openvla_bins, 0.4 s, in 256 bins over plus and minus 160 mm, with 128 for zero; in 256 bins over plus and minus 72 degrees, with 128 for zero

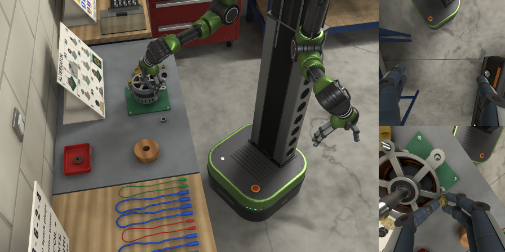R -164 -176 1874, 7 68 73, 88 31 -37, 6, tips 0 -12 145, 12 15 146, -12 7 146. L 524 49 1499, 3 65 76, 100 -6 2, 126, tips 0 75 145, 12 -74 147, -12 -74 147. Base. Camera 1439, -3 -65 -76

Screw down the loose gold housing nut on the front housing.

130 127 129 130 183 191 0 128 127 129 128 127 127 128 128 129 128 128 128 128 128 128 255 128 128 128 128 128 128 128 128 128 128 128 128
